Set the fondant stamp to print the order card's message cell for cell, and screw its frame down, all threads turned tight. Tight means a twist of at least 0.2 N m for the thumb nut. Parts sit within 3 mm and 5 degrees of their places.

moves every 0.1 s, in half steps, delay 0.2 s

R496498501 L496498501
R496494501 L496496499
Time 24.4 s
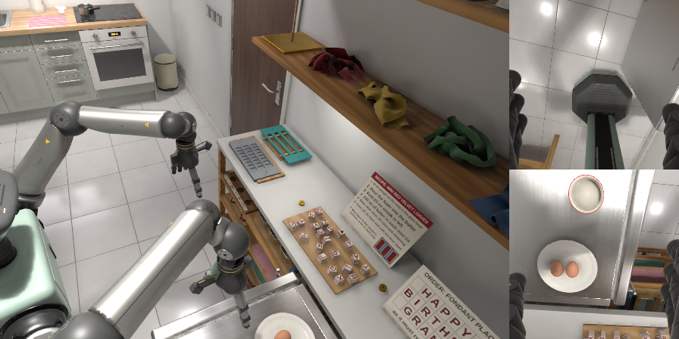C541 R493697353499600500442500582126t500425645i523574647m500574647r477574647e444625296 L452698461500600500557500418126t500576645i523426647m500426647r477426647e376630446

R496484501e504486505 L496486499e504490499
R498472499e503472503 L496472499e504474501
R496458499e503460503 L496458501e506464500
R496450499e500456508 L496450501e507460494
R496444501e499454511 L496446499e507458488
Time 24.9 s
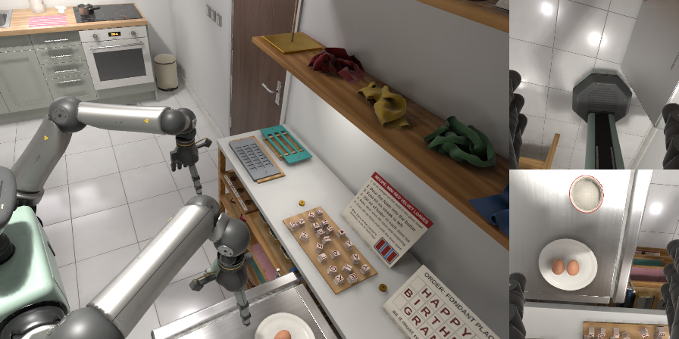C541 R493693353499600500443500582126t500425645i523574647m500574647r477574647e444622296 L452694461500600500557500418126t500576645i523426647m500426647r477426647e376627446

R498450501e501456510 L496452499e506460492
R498456501e502458508 L498458501e506462498
R496458501e504458505 L496460501e506462500
R496458501e504460505 L496460501e504462501
R496458501e504460505 L496458501e504462501
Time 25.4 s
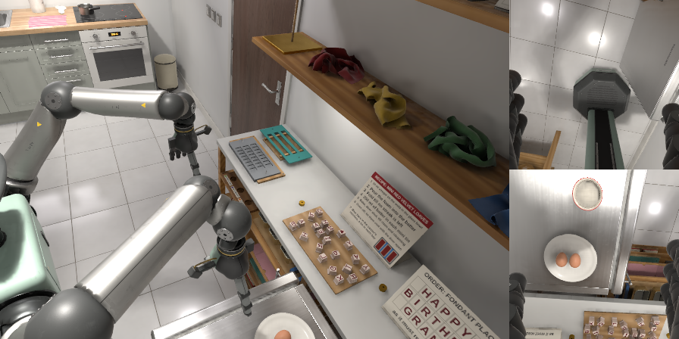C541 R493680353499600500442500582126t500425645i523574647m500574647r477574647e443610296 L452681461500600500557500418126t500576645i523426647m500426647r477426647e376615445

R496456501e504458505 L496456501e506462498
R496456499e504458505 L496456499e506460498
R496456499e504458505 L496456499e506460498
R496456501e504458505 L496458501e506462498
R496458501e504458505 L496460501e504462501
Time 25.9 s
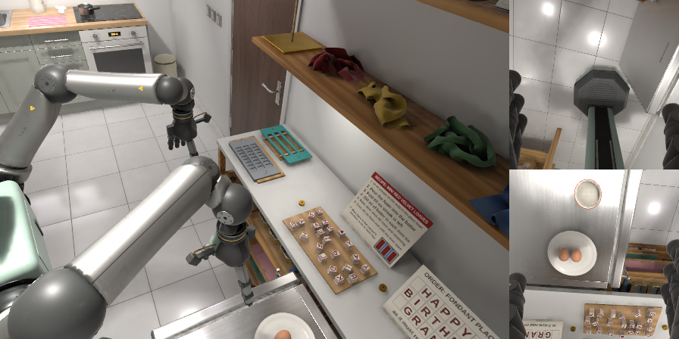C541 R493669353499600500442500582126t500425645i523574647m500574647r477574647e443599296 L452669461500600500557500418126t500576645i523426647m500426647r477426647e376603445

R496468501e507464502 L496468501e504464507
R496480501e509476502 L496480501e504478507
hold
hold
L496498499
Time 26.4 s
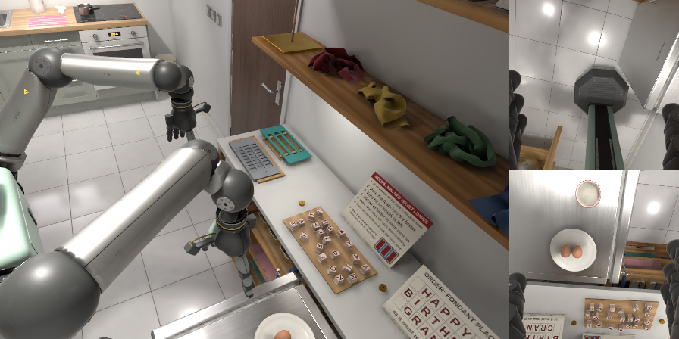C541 R492661353499600500442500582126t500425645i523574647m500574647r477574647e444589296 L452661461500600500557500418126t500576645i523426647m500426647r477426647e376593446

hold
R496496499
Ri500501499r500501499
Ri500508497r500508497
Ri500517492r500517492
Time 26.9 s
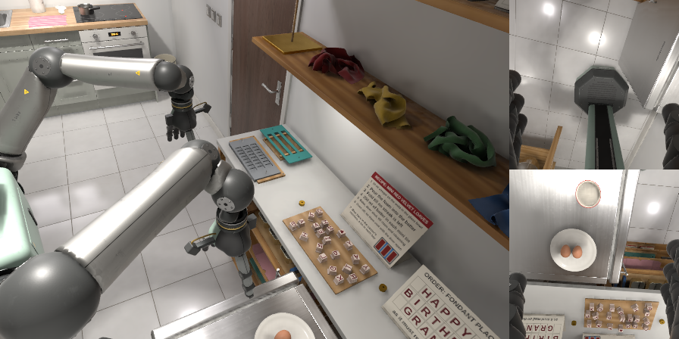C541 R493661353499600500442500582126t500425645i523574647m500574647r477574647e444589295 L452661461500600500557500418126t500576645i523426647m500426647r477426647e376593446

Ri500524486r500524486
Ri500519487r500519487
Ri500514489r500514489
hold
hold
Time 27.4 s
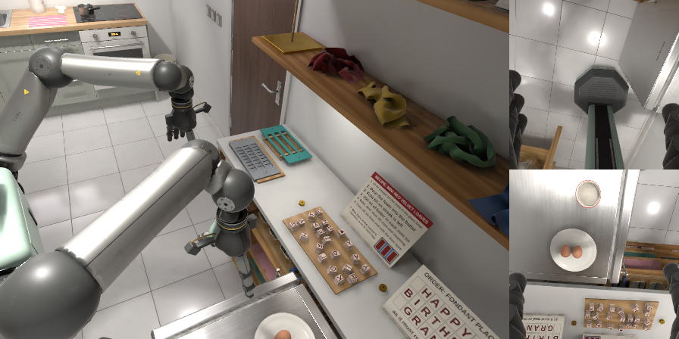C541 R493661353499600500442500582126t500424645i523597634m500574647r477597634e444589295 L452661461500600500557500418126t500576645i523426647m500426647r477426647e376593446

hold
hold
R497496497
R499496490502502499500
R501494483504502499500
R503492474504504499500
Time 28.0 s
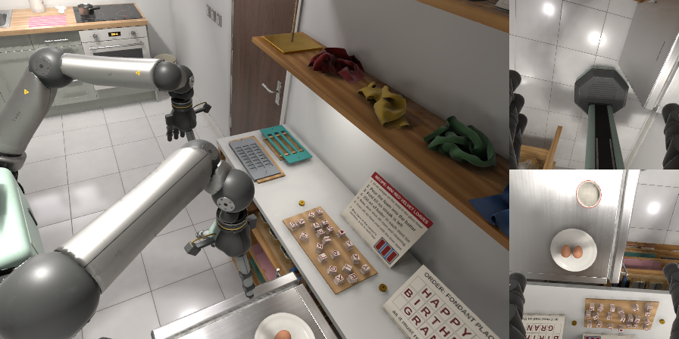C541 R493660352499600500443500582126t500424645i523602629m500574647r477602629e444589295 L452661461500600500557500418126t500576645i523426647m500426647r477426647e376593446

R503492466506506498500
R505494459508506498500
R505494453508506500500e487508460
R504496447510506499500e483510455
R501498446510506499500
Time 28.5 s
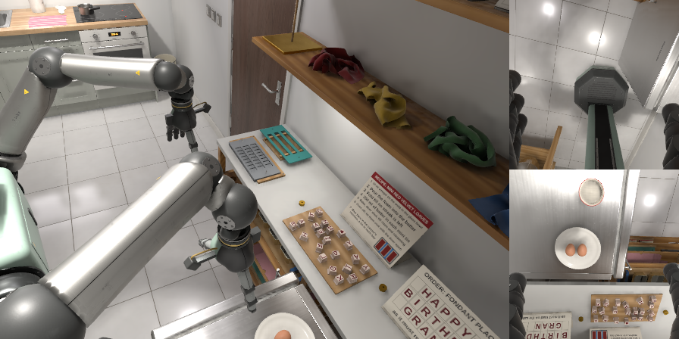C541 R495659344500600506446495584126t500424645i523602629m500574647r477602629e443591287 L452661461500600500557500418126t500576645i523426647m500426647r477426647e376593446

R500504442513506501500
R500508442515506500500
R496516443515506502500e486538437
R494524448518504503500e485542440
R489530455518500503500
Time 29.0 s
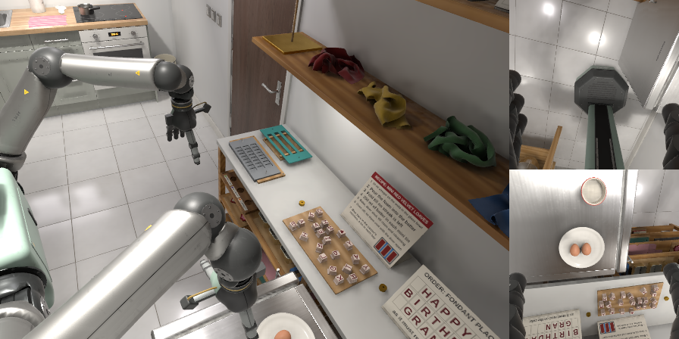C541 R496661329500598518451484586126t500424645i523602629m500574647r477602629e438598270 L452661461500600500557500418126t500576645i523426647m500426647r477426647e376593446

R486534465519498503500
R485542475522496504500e501570444
R484548488523494506500
R482552501521490507500
R481554514520488505500
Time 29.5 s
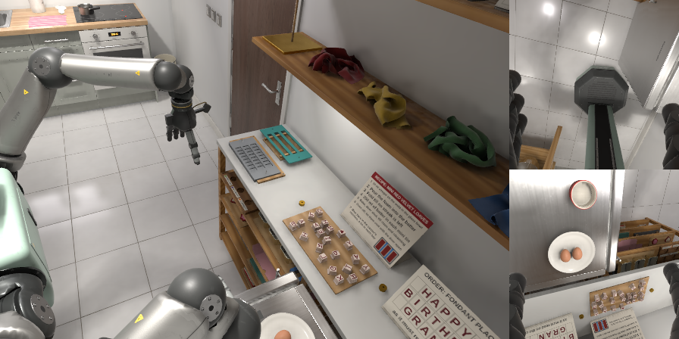C541 R493671320496593537451466580126t500424645i523602629m500574647r477602629e435614252 L452661461500600500557500418126t500576645i523426647m500426647r477426647e376593446

R480558524519486503500
R484560532517484501500e526582489
R487564535513484501500e531576500
R491572534507486502500e535570507
R495578533502486499500e536564511
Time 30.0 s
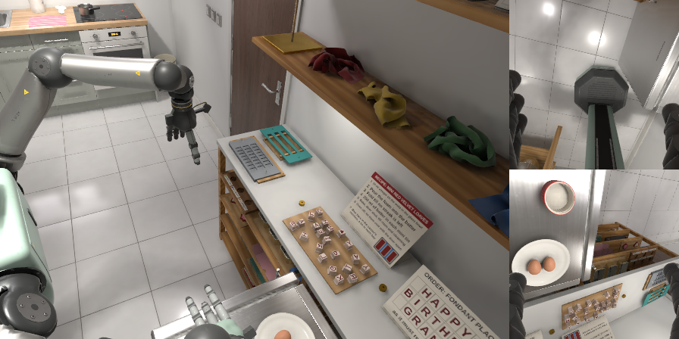C541 R489689327485584553442450564126t500424645i523602629m500574647r477602629e441641244 L452661461500600500557500418126t500576645i523426647m500426647r477426647e376593446

R498580530499486496500e536558517
R497578528495486495500e537550521
R497576528493486496500
R496572528492486494500
R494570529490484493500e537538529
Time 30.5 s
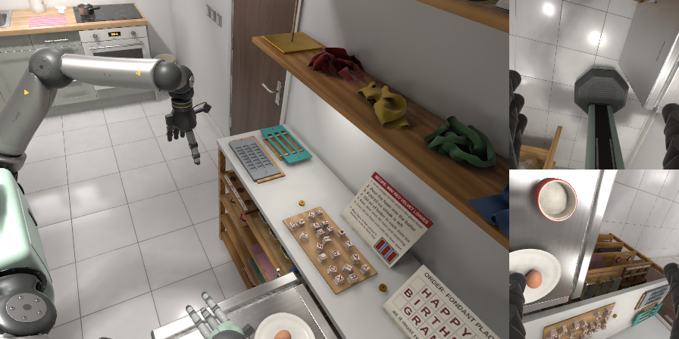C541 R489708334480585550433451557126t500424645i523602629m500574647r477602629e448653247 L452661461500600500557500418126t500576645i523426647m500426647r477426647e376593446

R494562529487482491500e538528533
R496556528487482489500e536512533
R494552524487482489500e535506534
R493548521487480489500e533502534
R496544516484480488500e534502538
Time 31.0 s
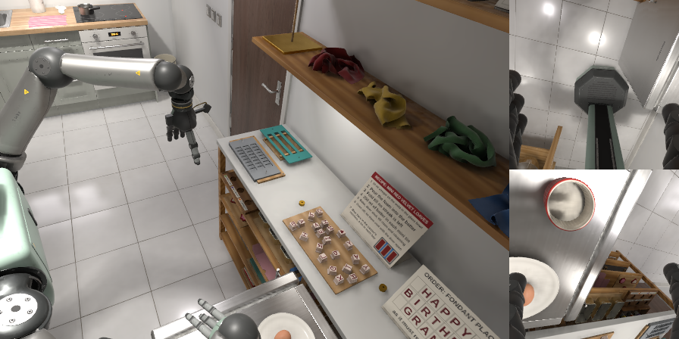C541 R488726342480591537421462549126t500424645i523602629m500574647r477602629e457661255 L452661461500600500557500418126t500576645i523426647m500426647r477426647e376593447

R499538511484482488500e529498535
R502534506484482488500e526492534
R505528503485482485500e523492531
R506522500486484487500e521490529
R506518498486486487500e520488528
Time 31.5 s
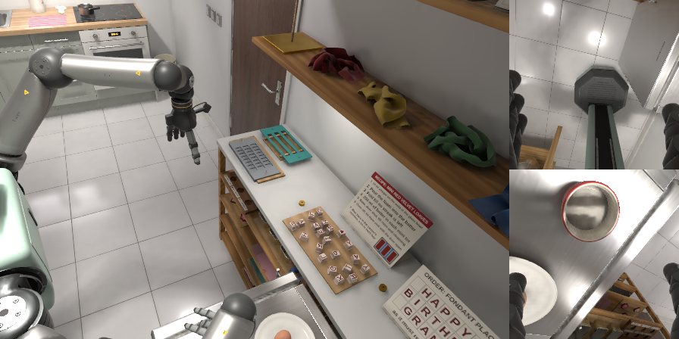C541 R489738344485597521410478538126t500424645i523602629m500574647r477602629e465660264 L452661461500600500557500418126t500576645i523426647m500426647r477426647e376593446

R507516496486486487500e520488526
R507512496487486489500e516486529
R509508493489490491500e513484523
R509506493491492490500e509488518
R507504494491492492500e509490518
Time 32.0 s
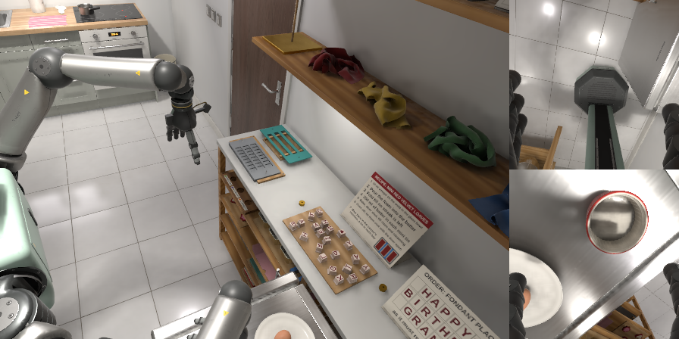C541 R492743343494600507404492527126t500424645i523602629m500574647r477602629e470657271 L452661461500600500557500418126t500576645i523426647m500426647r477426647e376593446

R505502495492494494500e509492518
R505500495495496495500
R501500498497496497500
R499500498
hold
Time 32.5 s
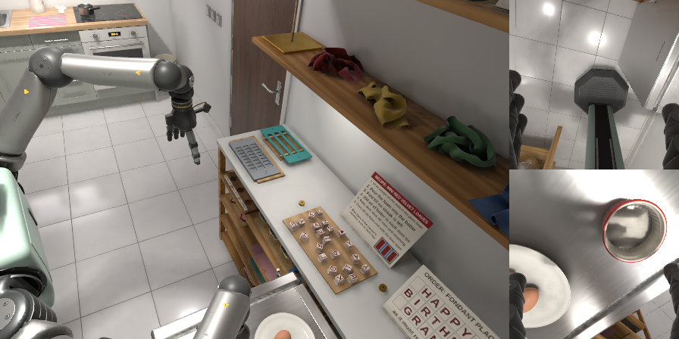C541 R495744341500600501402500521126t500424645i523602629m500574647r477602629e471654274 L452661461500600500557500418126t500576645i523426647m500426647r477426647e376593446

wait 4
R494496502
hold
R494496500
R496496499
hold
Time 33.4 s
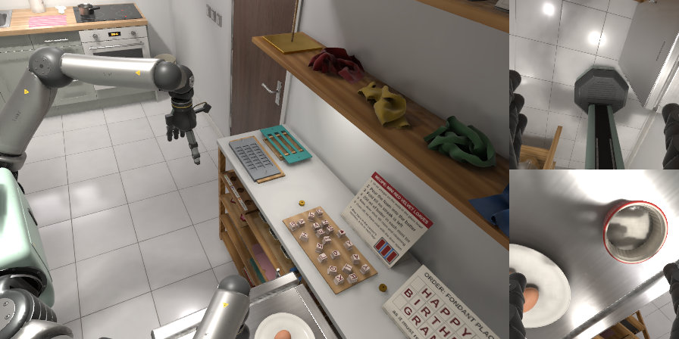C541 R495744341500600500402500521126t500424645i523602629m500574647r477602629e472654274 L452661461500600500557500418126t500576645i523426647m500426647r477426647e376593446

hold
L496502501
L495508504498498499500
L496516507496494499500
L496524516494490500500
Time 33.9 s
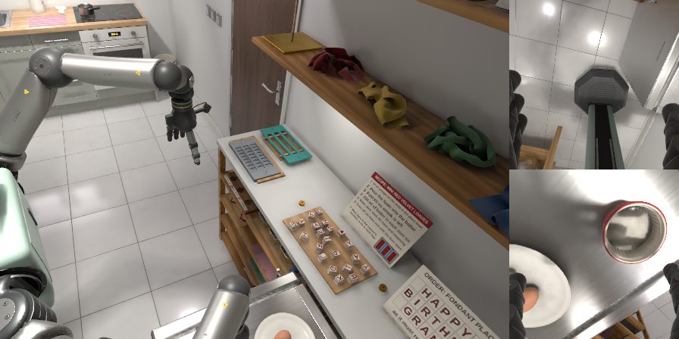C541 R495744341500600500402500521126t500424645i523602629m500574647r477602629e471654274 L452661461500600500557500418126t500576645i523426647m500426647r477426647e376593447

L497536518490486501500
L496546522487482499500
L493556527485478500500
L490564530484474501500
L488574532484468501500
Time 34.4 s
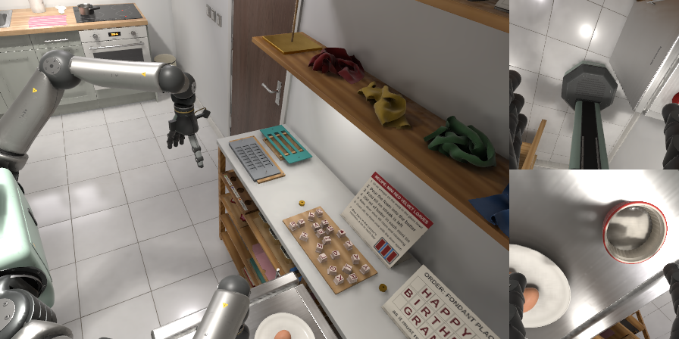C541 R495744341500600500402500521126t500424645i523602629m500574647r477602629e471654274 L452671466501600492567493426126t500576645i523426647m500426647r477426647e375598455

L485582535482464501500
L479588537480460504500
L474598541478454504500
L469604544479450506500
L460608549479446508500
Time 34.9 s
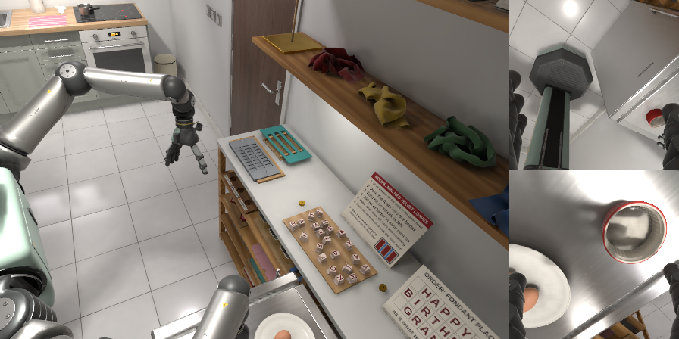C541 R495744341500600500402500521126t500424645i523602629m500574647r477602629e471654274 L449693475504597475588485455126t500576645i523426647m500426647r477426647e372614474

L452612551479440508500
L441614554480436510500e438602559
L429618558481432514500e429604551
L417620559482428516500e416600542
L403618563484426517500e407588531
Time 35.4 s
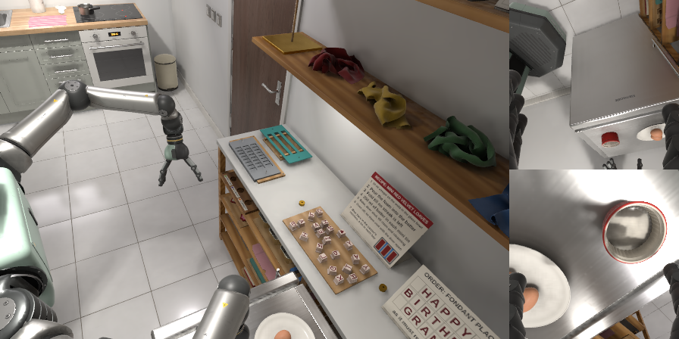C541 R494744341500600500402500521126t500424645i523602629m500574647r477602629e471654274 L437724489514591461599489511126t500576645i523426647m500426647r477426647e358638492

L389614565485424521500e404580521
L376610562488422524500e401570511
L365602559490422524500e395558503
L352596557493424525500e392548491
L344584552495426526500e401532489
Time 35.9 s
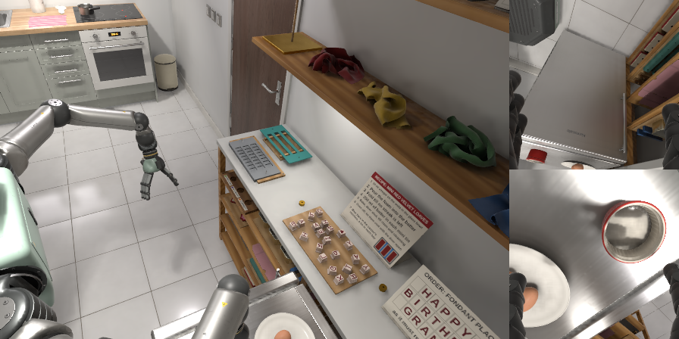C541 R494744341500600500402500521126t500424645i523602629m500574647r477602629e471654274 L409756506525589462567512574126t500576645i523426647m500426647r477426647e331661500

L341574547495430526500e407520481
L340562543499434525500e413512479
L343548538501438525500e421500477
L343534534503442524500e426490473
L345522532505444524500
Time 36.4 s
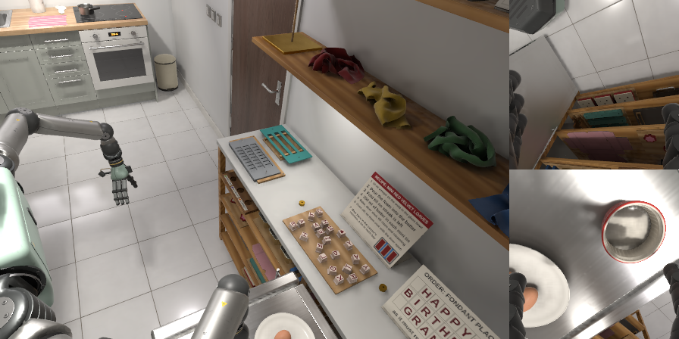C541 R494744341500600500402500521126t500424645i523602629m500574647r477602629e471654274 L366777520524594475502525597126t500576645i523426647m500426647r477426647e303669495

L352512529507450523500
L366502526508456521500
L374494523510460520500
L391488520509466516500
L403484517509470516500
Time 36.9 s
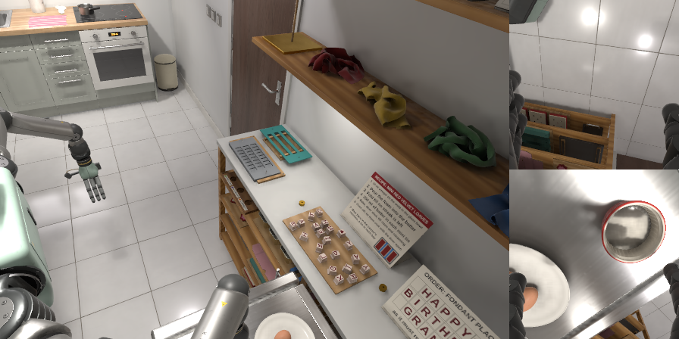C541 R494744341500600500402500521126t500424645i523602629m500574647r477602629e471654274 L326782529513599489452515586126t500576645i523426647m500426647r477426647e285664488

Re499500502 L417482515508474514500e480474487
L435482512507480510500e485474490
L448486508507484509500e490480493
L468488505505490505500
L482492503
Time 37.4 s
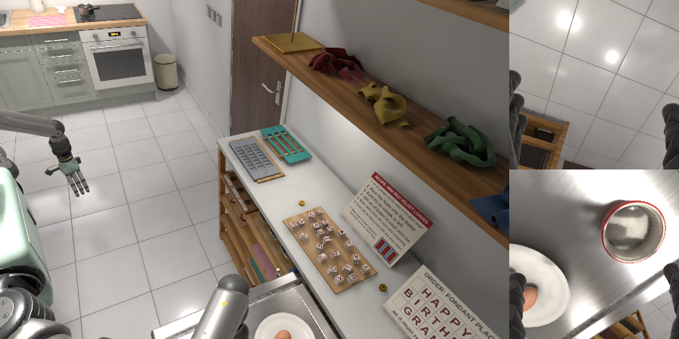C541 R494744341500600500402500521126t500424645i523602629m500574647r477602629e472654274 L303778533502600498431502573126t500576645i523426647m500426647r477426647e277657484

L494496500501498502500
L499498498
hold
hold
hold
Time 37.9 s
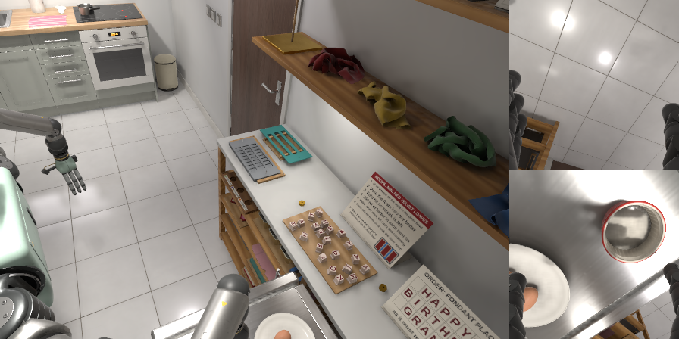C541 R494744341500600500402500521126t500424645i523602629m500574647r477602629e472654274 L299777534500600500428500570126t500576645i523426647m500426647r477426647e276655483

hold
L499496496
hold
L499496496
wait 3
Rt500504500m500496500 Lt500496500i500504500m500504500r500504500
Rt500507500m500493500e501490504 Lt500493500i500507500m500507500r500507500
Rt500510500m500490500 Lt500490500i500510500m500510500r500510500
Rt500511500m500490500 Lt500489500i500510500m500510500r500510500
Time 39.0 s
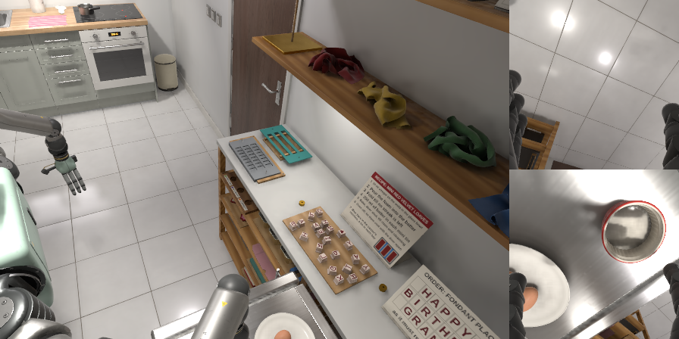C541 R494744341500600500402500521126t500425645i523602629m500573647r477602629e472654274 L299777534500600500428500570126t500575645i523427647m500427647r477427647e276655483

Rt500509500m500490500 Lt500490500i500511500m500511500r500511500
R499500498t500508500m500489500 Lt500492500i500511500m500511500r500511500
Rt500506499m500489499 Lt500494500i500511500m500511500r500511500
Rt500506499m500489499 Lt500494500i500511500m500511500r500511500
Rt500506500m500489500 Lt500494500i500511500m500511500r500511500
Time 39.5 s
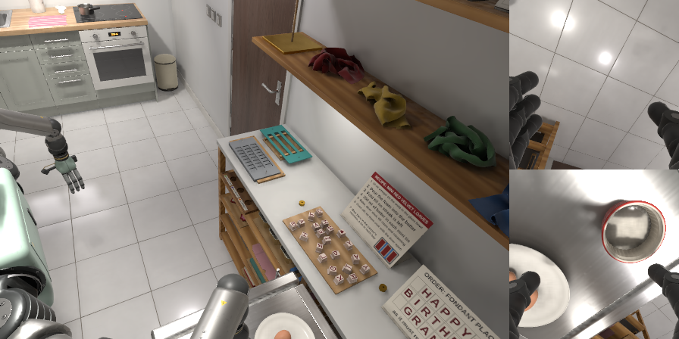C541 R494744341500600500402500521100t500439646i523602629m500557647r477602629e472653274 L299777534500600500428500570100t500561646i523443647m500443647r477443647e276655483

Rt500507500m500489500 Lt500493499i500511500m500511500r500511500
Rt500508500m500489501 Lt500492499i500511500m500511500r500511500
Rt500509500m500488500 Lt500491500i500512500m500512500r500512500
Rt500509500m500488500 Lt500490500i500512500m500512500r500512500
Rt500509500m500488500 Lt500489500i500505500m500505500r500505500
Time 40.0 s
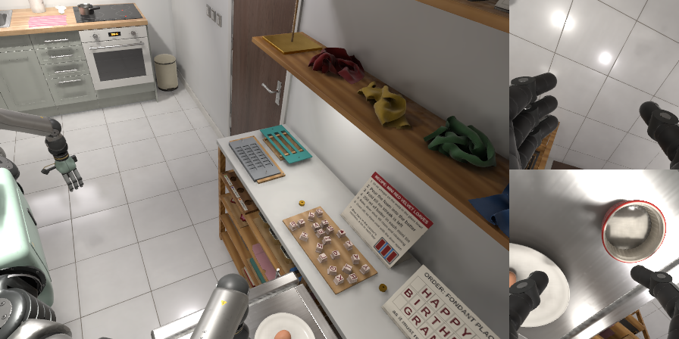C541 R494744341500600500402500521076t500447645i523602629m500541647r477602629e472653274 L299777534500600500428500570075t500552645i523459647m500459647r477459647e276655483

Rt500509500m500495500 Lt500490500i500505500m500505500r500505500
Rt500509500m500495500 Lt500490500i500504500m500504500r500504500
Rt500510500m500498500 Lt500490500
Rt500511500 Lt500497499
Rt500504500m500498500 Lt500490498i500507499m500507499r500507499
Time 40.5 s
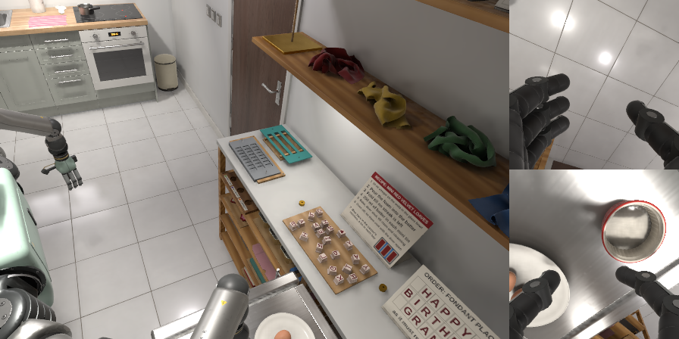C541 R494744341500600500402500521051t500459645i523602629m500528647r477602629e472653274 L299777534500600500428500570052t500539645i523470647m500470647r477470647e276655483

Rt500506498i500498502m500489497r500498502 Lt500498500i500501500m500501500r500501500
Rt500502500i500501500m500499500r500501500 Lt500498500
Rt500505500m500502500 Lt500498501i500497500m500497500r500497500
hold
Lt500498500
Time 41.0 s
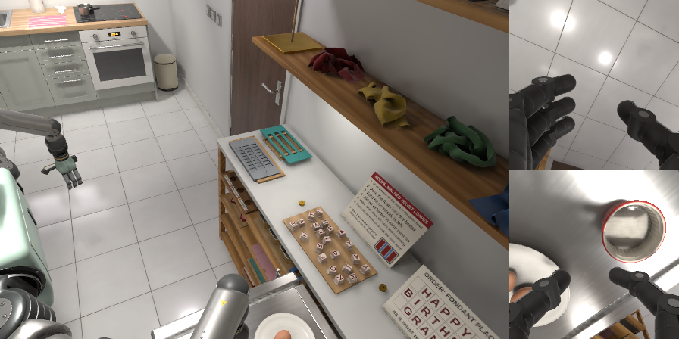C541 R494744341500600500402500521034t500469645i523602630m500521645r477602630e472653274 L299777534500600500428500570040t500532645i523474647m500474647r477474647e276655483

hold
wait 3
R501500496
hold
hold
hold
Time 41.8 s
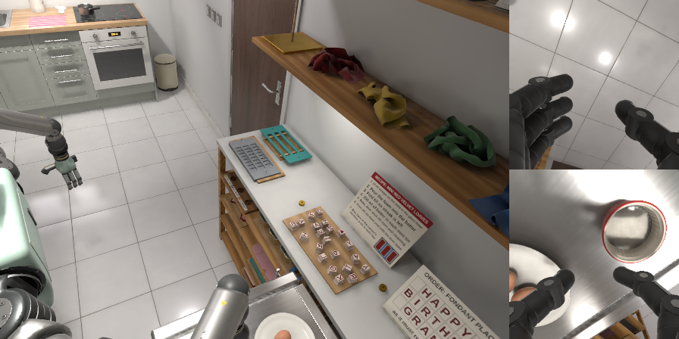C541 R495744341500600500402500521036t500472645i523601630m500526646r477601630e472653274 L299777534500600500428500570040t500529645i523472647m500472647r477472647e276655483

B501504500
B504513500
B507526500
B511539500
R494496510 B514549501
B516556501
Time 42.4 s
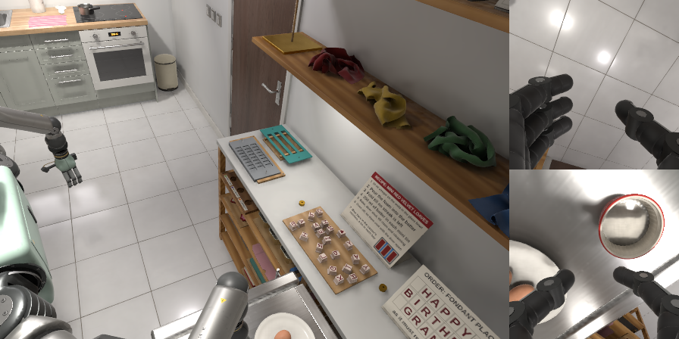C541 R493744345500600501402499521036t500472645i523601630m500526646r477601630e470653280 L298776538499600501428499570040t500529645i523472647m500472647r477472647e274655488

B516558501
B516560500
B515555500
B514550501
B512541501
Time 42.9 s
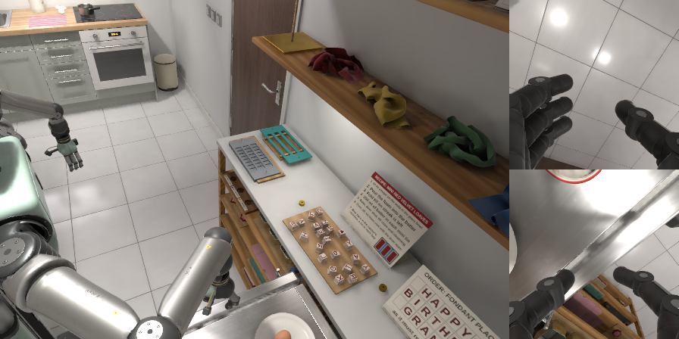C541 R483744376500600500402500520036t500472645i523601630m500526646r477601630e460653309 L287778569500600500428500570040t500529645i523472647m500472647r477472647e264655517

B509531500
B505518500
B503506501
B505499502
B512498504
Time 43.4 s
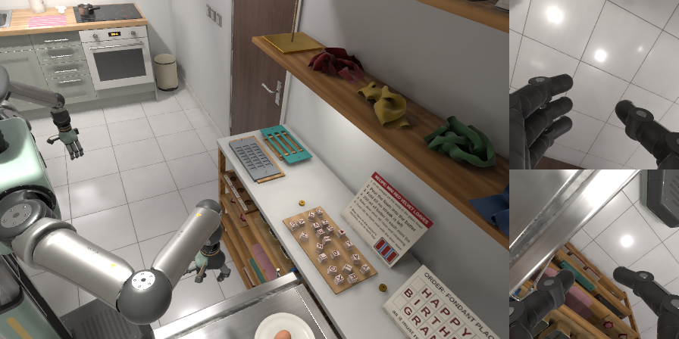C541 R476744396500600500402500520036t500472645i523601630m500526646r477601630e453653329 L280778589500600499428500570040t500529645i523472647m500472647r477472647e256654536

B520500506
B528501509
B535501512
B541500514
B546500515
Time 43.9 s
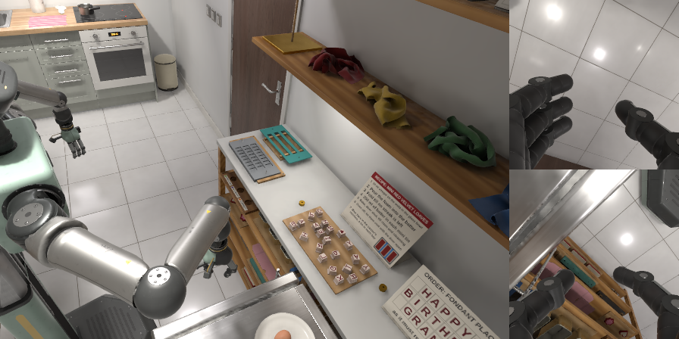C541 R483744402500600500402500518036t500472645i523601630m500526646r477601630e461653336 L283777591500600500427500568040t500529645i523472647m500472647r477472647e261655540

B551500517
B554500518
B557500519
B559501520
B560501521
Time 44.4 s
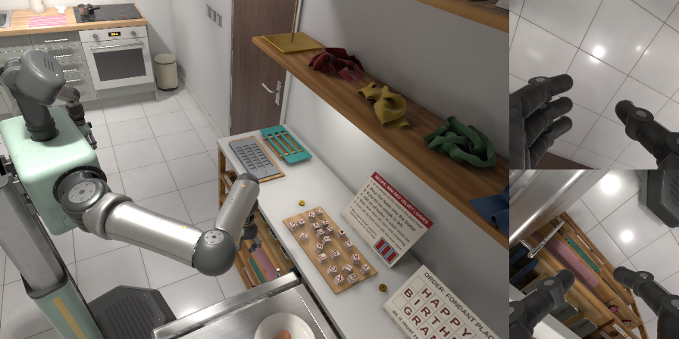C541 R504744427500600500401500512036t500472645i523601630m500526646r477601630e486653359 L293777603500600500423500564040t500529645i523472647m500472647r477472647e274655551

B562501521
B561500520
B559500520
B557500520
B553500518
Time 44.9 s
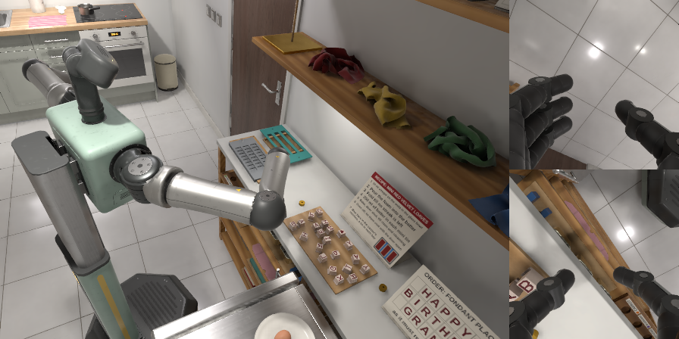C541 R528744461500600500400500505036t500472645i523601630m500526646r477601630e516653391 L305777620500600500418500558040t500529645i523472647m500472647r477472647e289655566

B549500516
B544501515
B539501513
B533500511
B525499509
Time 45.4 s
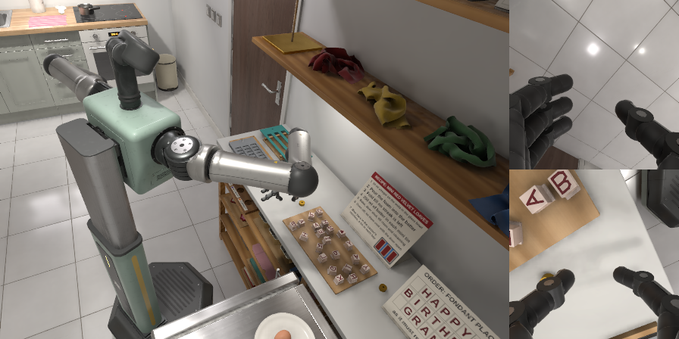C541 R547744491500600500400500498036t500472645i523601630m500526646r477601630e539653420 L313777635500600500415500552040t500529645i523472647m500472647r477472647e302655579

B518500507
B511500504
hold
hold
hold
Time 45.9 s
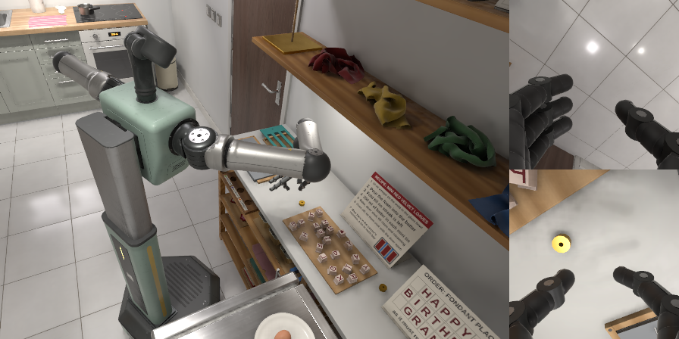C541 R555744505500600500400500495036t500472645i523601630m500526646r477601630e550653434 L317777642500600500413500549040t500529645i523472647m500472647r477472647e307654586

hold
hold
hold
hold
hold
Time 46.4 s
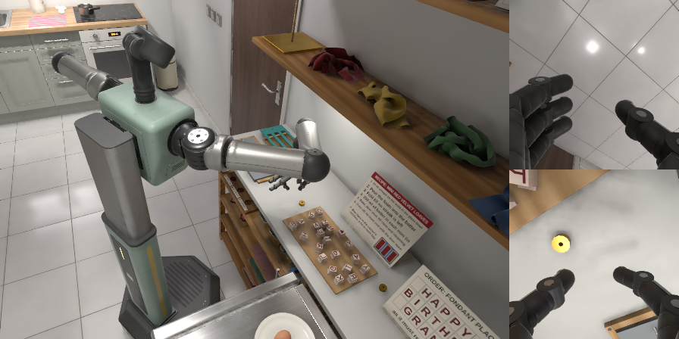C541 R555744505500600500400500495036t500472645i523601630m500526646r477601630e550653435 L317777641500600500413500549040t500529645i523472647m500472647r477472647e307655586

R500498494500498500500
R510500485500488500500
R523502471500478500500e495490481
R539504454500462500500e491492467
R553502437501448502500e487498460
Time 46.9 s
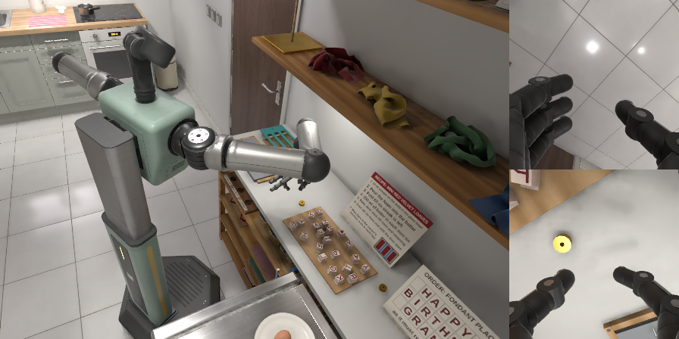C541 R556744504500600500400500491036t500472645i523601630m500526646r477601630e549653434 L317777641500600500413500549040t500529645i523472647m500472647r477472647e307655586

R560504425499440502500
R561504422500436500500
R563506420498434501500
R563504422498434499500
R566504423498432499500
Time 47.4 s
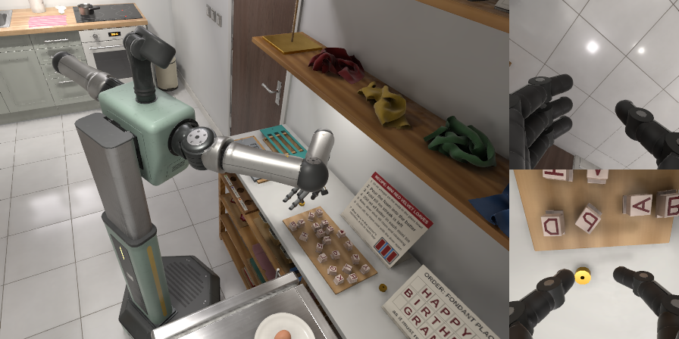C541 R570745488498600499416498446036t500472645i523601630m500526646r477601630e546654422 L317777641500600500413500549040t500529645i523472647m500472647r477472647e307655586

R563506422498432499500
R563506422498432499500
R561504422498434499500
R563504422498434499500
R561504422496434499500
